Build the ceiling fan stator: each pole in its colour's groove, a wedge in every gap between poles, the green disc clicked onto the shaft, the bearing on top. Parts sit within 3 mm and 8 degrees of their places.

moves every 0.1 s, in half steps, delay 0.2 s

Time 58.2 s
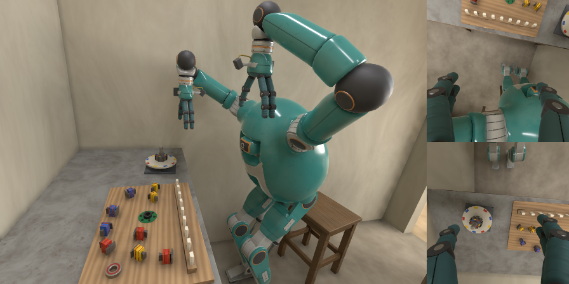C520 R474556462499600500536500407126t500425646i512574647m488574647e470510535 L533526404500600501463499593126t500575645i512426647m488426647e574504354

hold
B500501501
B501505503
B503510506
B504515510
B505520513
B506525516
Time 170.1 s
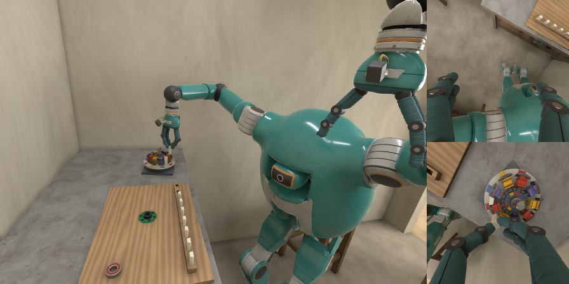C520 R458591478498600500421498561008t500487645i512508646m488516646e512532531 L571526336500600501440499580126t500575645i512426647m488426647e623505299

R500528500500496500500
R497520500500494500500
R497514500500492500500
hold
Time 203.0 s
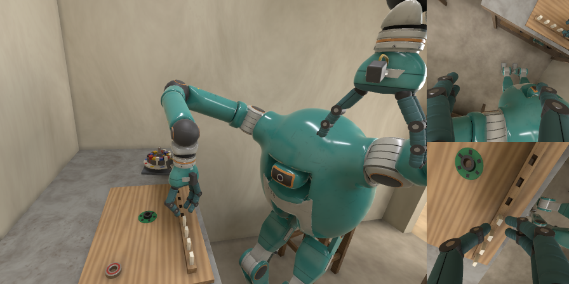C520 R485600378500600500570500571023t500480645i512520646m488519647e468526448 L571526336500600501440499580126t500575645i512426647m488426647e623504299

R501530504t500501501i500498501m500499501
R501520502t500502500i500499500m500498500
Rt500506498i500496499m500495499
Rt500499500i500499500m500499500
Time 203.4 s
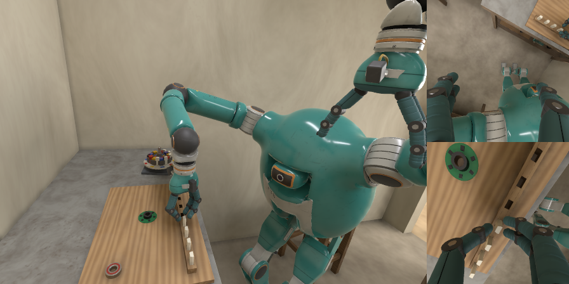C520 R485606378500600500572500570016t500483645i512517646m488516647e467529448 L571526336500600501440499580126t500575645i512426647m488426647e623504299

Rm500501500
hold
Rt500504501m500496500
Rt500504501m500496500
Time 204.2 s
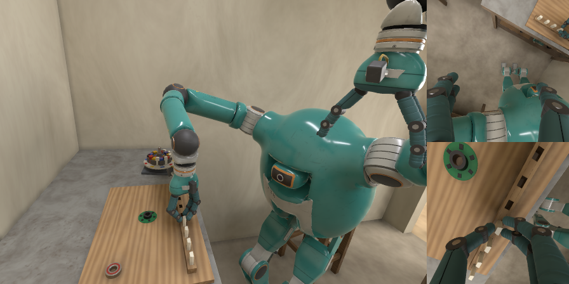C520 R485607378500600500572500570009t500487646i512516646m488512646e467530448 L571526336500600501440499580126t500575645i512426647m488426647e623504299

Rm500494498
Rt500502499m500493498
Rt500503498
Rm500493497
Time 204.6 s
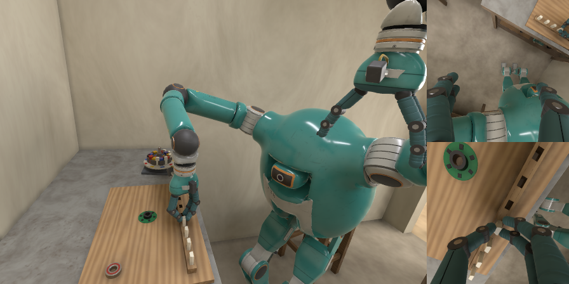C520 R485607378500600500572500570007t500488646i512516646m488508646e467530448 L571526336500600501440499580126t500575645i512426647m488426647e623504299

Rt500505497m500492496
hold
hold
R499490498t500501500m500499500
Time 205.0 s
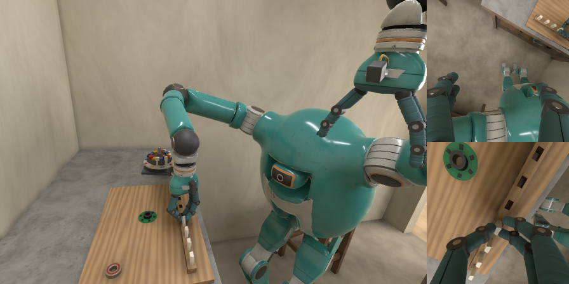C520 R486607378500600500572500570006t500488645i512516646m488507646e467530448 L571526336500600501440499580126t500575645i512426647m488426647e623504299

R500476500
R498448504500502500500
R495426509500508500500e509460521
R484424531500526500500
R471442557500544500500
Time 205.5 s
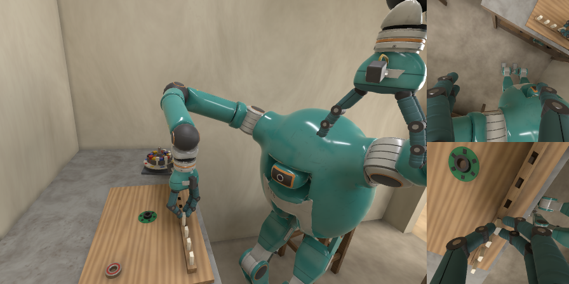C520 R485601379500600500572500569007t500488646i512516646m488508646e468527449 L571526336500600501440499580126t500575645i512426647m488426647e623504299

R456468582500562500500
R450488597500576500500
R448498604502582499500e516500605
R447500602502580499500e523502602
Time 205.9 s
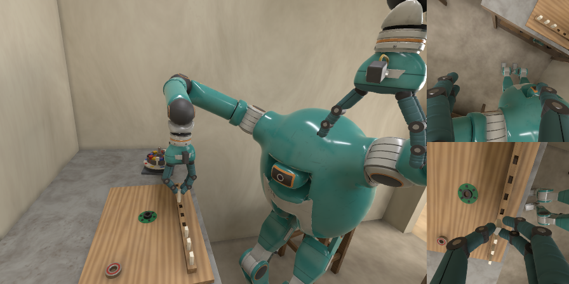C520 R479589390500600499590501544007t500488646i512516646m488508646e469521464 L571526336500600501440499580126t500575645i512426647m488426647e623504299

R447500602501580502500e528508598
R447500602501582502500e533512594
R445500604502582499500
R445500604502582499500
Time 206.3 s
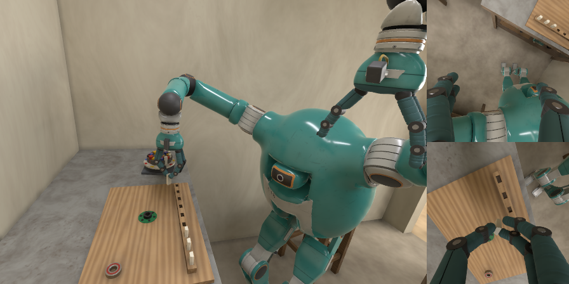C520 R468588413499600499599500484007t500488646i512516646m488508646e474522487 L571526336500600501440499580126t500575645i512426647m488426647e623505299

R445500604500582500500
R445500604500582500500
R447500602502580499500
R445500601503580500500
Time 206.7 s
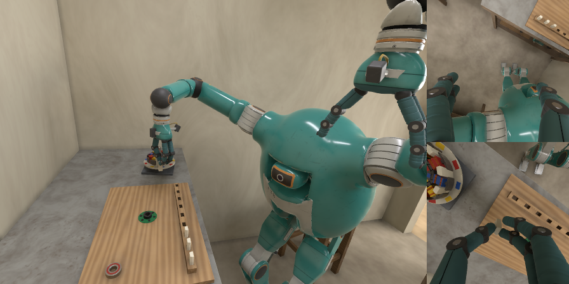C520 R456588436500600499571500429007t500488646i512516646m488508646e483526505 L571526336500600501440499580126t500575645i512426647m488426647e623504299

R447500597501578502500
R452500590501570502500
R466500566500552500500
R480500539500532500500
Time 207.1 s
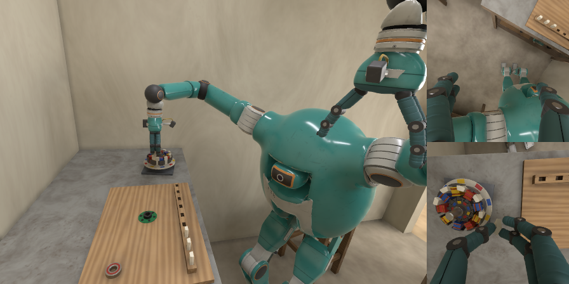C520 R445588458500600500518500402007t500488646i512516646m488508646e491529516 L571526336500600501440499580126t500575645i512426647m488426647e623504299

R490500516501514502500
hold
hold
hold
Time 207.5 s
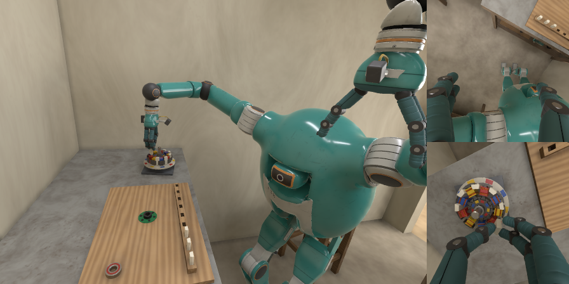C520 R440588468500600500490500400007t500488646i512516646m488508646e494530519 L571526336500600501440499580126t500575645i512426647m488426647e623504299

hold
hold
R500500497500498500500
R499500496
R499502496500498500500
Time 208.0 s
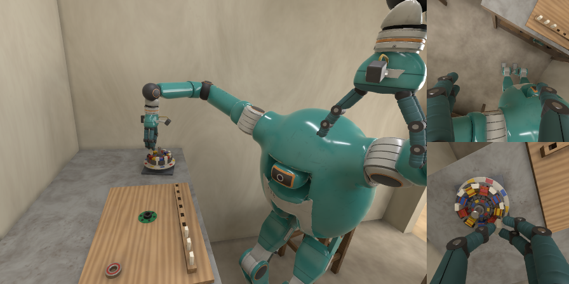C520 R439588468499600500491500400007t500488646i512516646m488508646e494530519 L571526336500600501440499580126t500575645i512426647m488426647e623504299

R499510498
R500520500
R500526500
R500530500
